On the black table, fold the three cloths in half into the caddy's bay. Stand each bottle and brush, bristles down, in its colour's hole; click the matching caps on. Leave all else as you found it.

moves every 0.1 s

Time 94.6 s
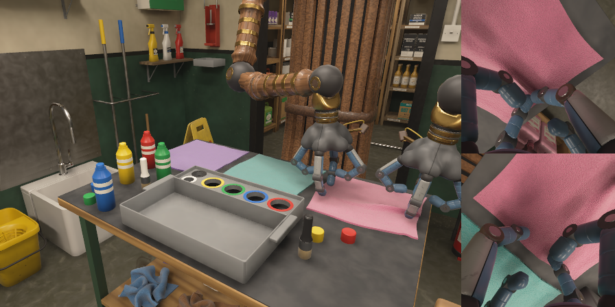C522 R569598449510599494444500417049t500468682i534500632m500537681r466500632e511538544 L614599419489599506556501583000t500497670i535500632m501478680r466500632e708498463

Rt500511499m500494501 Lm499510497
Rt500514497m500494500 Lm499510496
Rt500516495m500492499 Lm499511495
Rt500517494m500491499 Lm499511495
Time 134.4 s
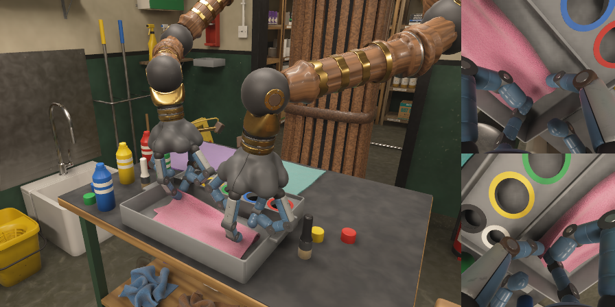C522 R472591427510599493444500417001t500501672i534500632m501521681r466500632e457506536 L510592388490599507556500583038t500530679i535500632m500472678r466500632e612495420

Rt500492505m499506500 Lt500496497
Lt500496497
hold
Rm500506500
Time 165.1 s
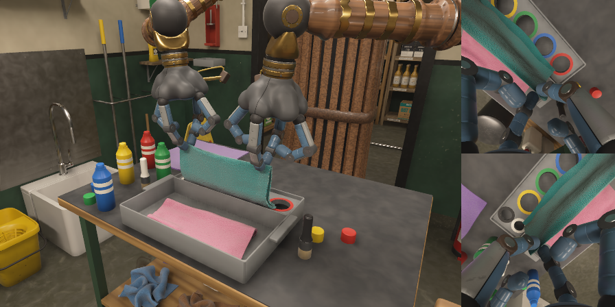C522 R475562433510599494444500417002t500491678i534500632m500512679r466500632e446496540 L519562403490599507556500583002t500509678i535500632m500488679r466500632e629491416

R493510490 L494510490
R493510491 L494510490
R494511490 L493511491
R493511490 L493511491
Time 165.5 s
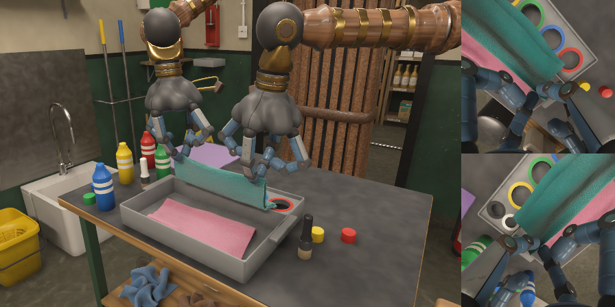C522 R472567428510599494444500417002t500491678i534500632m500512679r466500632e447495536 L516567399490599507556499583002t500509678i535500632m500488679r466500632e625491416

R493510491 L494510490
R494509492 L494509491e488497499
R494509492 L495509491
R494509492 L494509492
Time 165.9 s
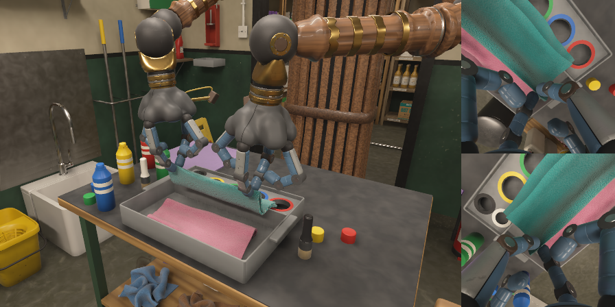C522 R469572424510599494444500417002t500491678i534500632m500512679r466500632e449495533 L513572394490599507556500583002t500509678i535500632m500488679r466500632e621491416

R495509491 L494509492
R494509492 L494509492
R494509492 L494509492
R494509492 L495509492
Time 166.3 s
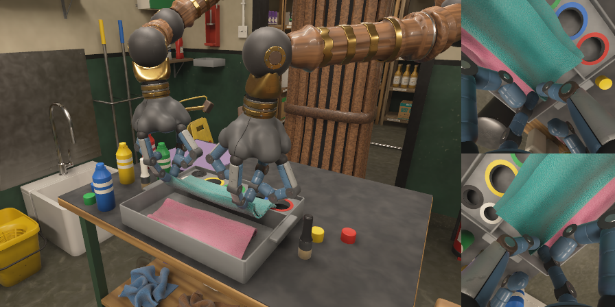C522 R466577420510599494444500417002t500491678i534500632m500512679r466500632e451495529 L510577390490599507556500583002t500509678i535500632m500488679r466500632e616491417

R494509492 L495509491
R494508491 L494509491
R494508491e506494485 L494508491
R495507492 L494507492
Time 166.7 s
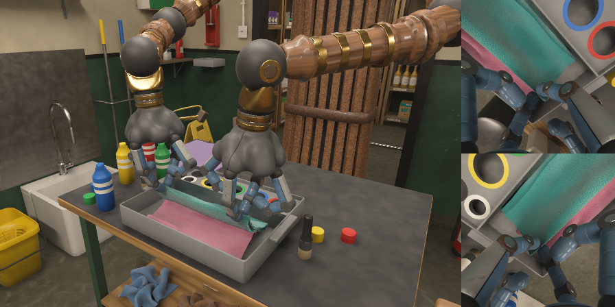C522 R463581415510599494444500417002t500491678i534500632m500512679r466500632e454494524 L508581386490599507556499583002t500509678i535500632m500488679r466500632e611491418

R495506493 L495506493
R495505493 L495506494
R495505493 L495505493
R495505493 L495505493
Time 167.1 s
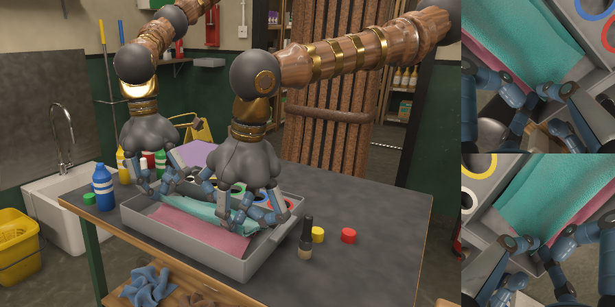C522 R461584412510599493444500417002t500491678i534500632m500512679r466500632e456493519 L505584382490599507556500583002t500509678i535500632m500488679r466500632e606491419

R495506493 L495505492
R494505493 L495505492
R495505493 L495505493
R495505493 L496505494
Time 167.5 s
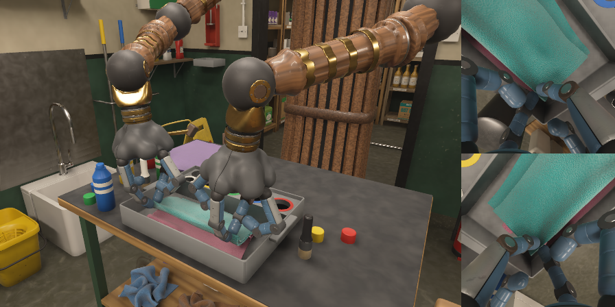C522 R458587408510599493444500417002t500491678i534500632m500512679r466500632e459492515 L502587378490599507556500583002t500509678i535500632m500488679r466500632e600490420

R497504494 L497504495
R497502497 L498502496
R499500499 L499501499
hold
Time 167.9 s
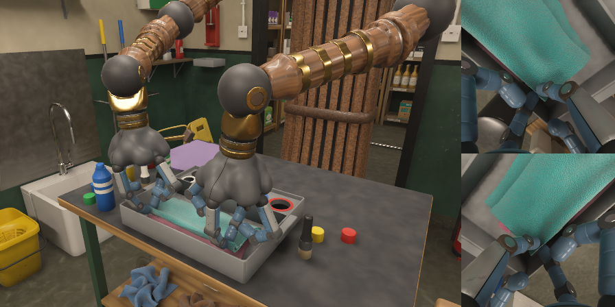C522 R457589406510599493444500417002t500491678i534500632m500512679r466500632e462491511 L501589376490599507556500583002t500509678i535500632m500488679r466500632e596489421

hold
hold
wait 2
L501498501
L502498501
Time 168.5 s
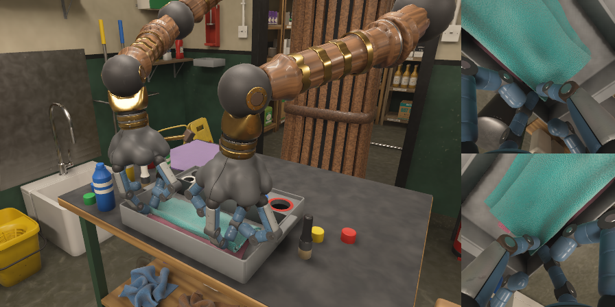C522 R457589406510599493444500417002t500491678i534500632m500512679r466500632e462491511 L501589376490599507556500583002t500509678i535500632m500488679r466500632e596489421

Le493495501
hold
hold
hold
hold
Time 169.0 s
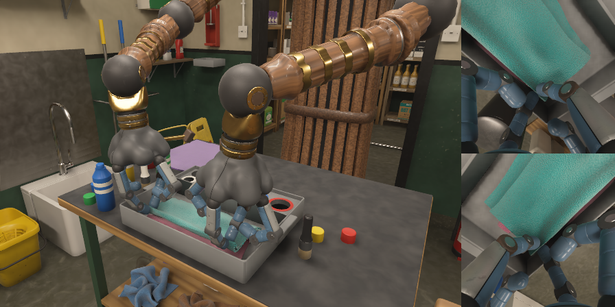C522 R457589406510599493444500417002t500491678i534500632m500512679r466500632e462490511 L501589376490599507556500583002t500509678i535500632m500488679r466500632e596488421

Lt500511502m500494501
hold
Lt500511502
Lt500511502m500495500
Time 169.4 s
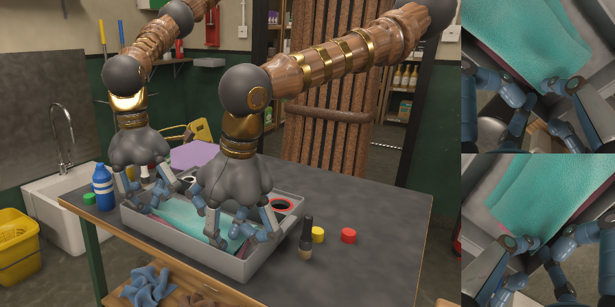C522 R457589406510599493444500417002t500491678i534500632m500512679r466500632e462490511 L501589376490599507556500583017t500521680i535500632m500484679r466500632e596488421

Lt500511501m500494500
Lt500511501
Lt500511500m501493501
Lt500510500m501492502
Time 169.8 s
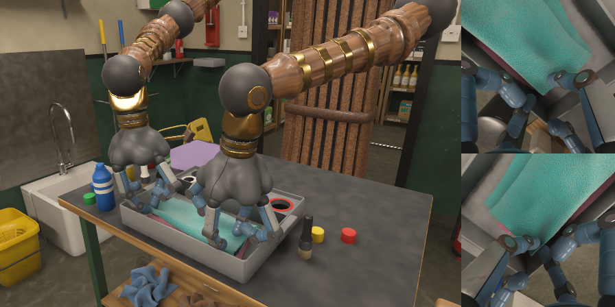C522 R457589406510599493444500417002t500491678i534500632m500512679r466500632e462490511 L501589376490599507556500583034t500535681i535500632m500482677r466500632e596488421

Lt500510500m501490504
Lt500507499m500493504
Lt500503498m499496503
Lt500499498m499498502
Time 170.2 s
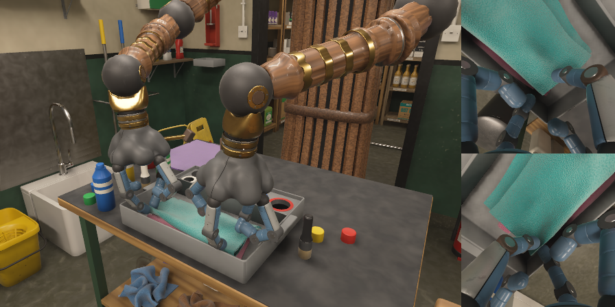C522 R457589406510599493444500417002t500491678i534500632m500512679r466500632e462490511 L501588376490599507556500583042t500543680i535500632m500481678r466500632e597488421

Rt500496500m500505500 Lt500497497m499499502
Rt500489502m500506501 Lt500496497m498499502
hold
Rt500489502m500505500 Lm498496503
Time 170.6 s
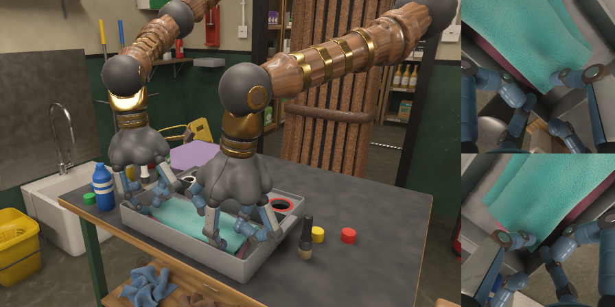C522 R457589406510599493444500417016t500481680i534500632m500516679r466500632e462490511 L501589376490599506556500583036t500538676i535500632m500483679r466500632e596488421

Rt500489501m500506500 Lm499493503
Rt500489501 Lm499491503
Rt500489501m501506501 Lt500501501m500492502
Rt500490500m501508502 Lm501493501
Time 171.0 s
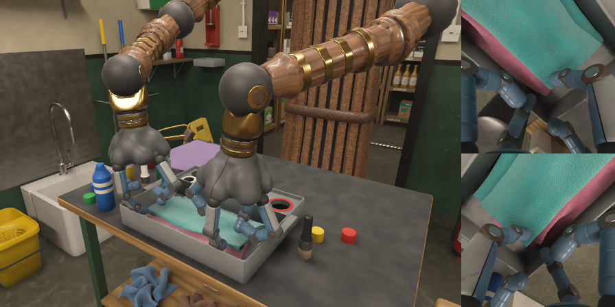C522 R457588406510599493444500417032t500467681i534500632m500518677r466500632e462490511 L501588376490599507556500583038t500539677i535500632m500481679r466500632e596489421

Rt500490500m501509503 Lm501493501
Rt500490499m501510505 Lm501492502
Rt500495499m500507504 Lm501491504
Rt500500498m500505503 Lm501493504
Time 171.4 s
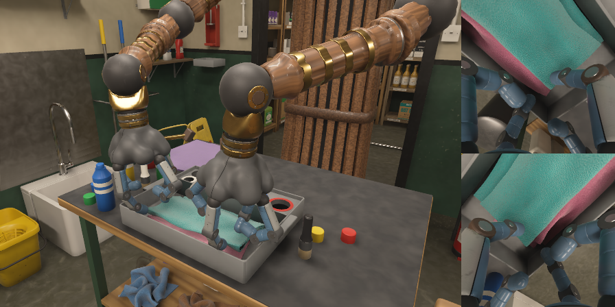C522 R457588406510599493444500417043t500457680i534500632m500519678r466500632e462490512 L502589376490599507556500583039t500539677i535500632m500480678r466500632e596488421

Rt500503497m500504503 Lm501495503
Rt500504497m499503503 Lm500497503
R501497501 L500497501
R501493502m499505503 L500493502m499497503
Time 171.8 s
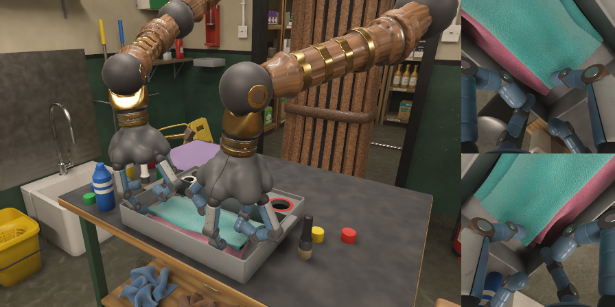C522 R457588406510599493444500417039t500461677i534500632m500520680r466500632e462490512 L501588376490599507556500583040t500539677i535500632m500480680r466500632e597488421

R501487503m499505502 L501487502m499497502
R502482503m500502500 L502482503m499499500
R503481505m501499499 L503480504m500501498
R504481507m501497498 L504480506m500502498
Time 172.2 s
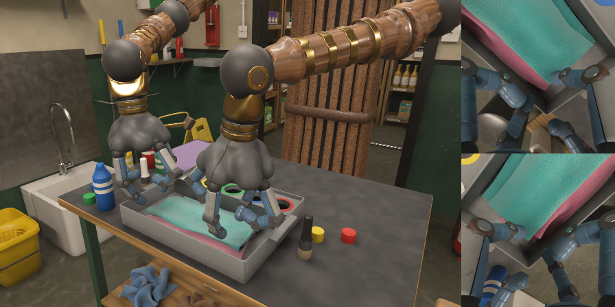C522 R457581407510599493444500417041t500461677i534500632m500522680r466500632e458490514 L502581377490599506556500583041t500539677i535500632m499479680r466500632e600487419

R507480510e490495506 L507480509
R509479513 L509479513e513496493
R511479516 L511479515e515496494
R512480517 L511479516e514497496
